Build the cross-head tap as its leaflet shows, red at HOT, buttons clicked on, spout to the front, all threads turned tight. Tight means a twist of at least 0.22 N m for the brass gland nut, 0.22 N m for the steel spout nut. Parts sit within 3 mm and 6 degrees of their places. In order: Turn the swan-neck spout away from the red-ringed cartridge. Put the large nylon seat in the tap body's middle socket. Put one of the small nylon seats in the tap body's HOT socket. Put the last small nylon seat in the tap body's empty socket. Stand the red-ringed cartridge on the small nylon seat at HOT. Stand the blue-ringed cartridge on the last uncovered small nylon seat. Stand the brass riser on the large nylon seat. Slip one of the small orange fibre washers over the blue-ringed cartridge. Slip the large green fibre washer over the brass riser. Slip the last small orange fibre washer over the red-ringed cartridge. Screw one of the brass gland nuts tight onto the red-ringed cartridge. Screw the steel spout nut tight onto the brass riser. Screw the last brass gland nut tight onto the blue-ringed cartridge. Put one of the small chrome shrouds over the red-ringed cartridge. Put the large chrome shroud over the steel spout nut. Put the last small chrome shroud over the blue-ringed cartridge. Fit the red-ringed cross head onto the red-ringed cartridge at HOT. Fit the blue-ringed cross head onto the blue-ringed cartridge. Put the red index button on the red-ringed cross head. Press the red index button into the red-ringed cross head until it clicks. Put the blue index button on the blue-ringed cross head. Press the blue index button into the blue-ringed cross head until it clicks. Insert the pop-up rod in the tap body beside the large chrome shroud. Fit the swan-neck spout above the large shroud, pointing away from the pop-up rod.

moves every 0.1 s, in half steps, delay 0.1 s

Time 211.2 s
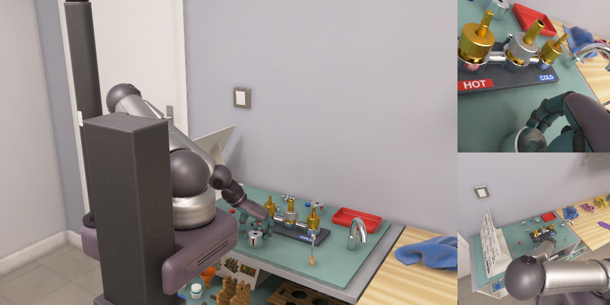C519 R520670549500600500600500508044t515516624i523575625m506575625r490540565l479539559e426560542

Ri499492498r500500497l501500497
Rt501517497i499490499m500490498r500500497
R501496497l501501498
R501492497r500500497l500500498
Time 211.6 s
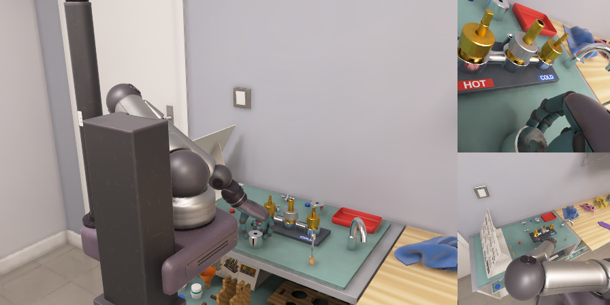C519 R520670549500600500600500508042t515517624i523574625m506575625r490540561l479539555e426560542

R501478497
R502458499r500501497l500500498e539420483
R506436513500498500500e524420471
R514414533500494500500e486452462
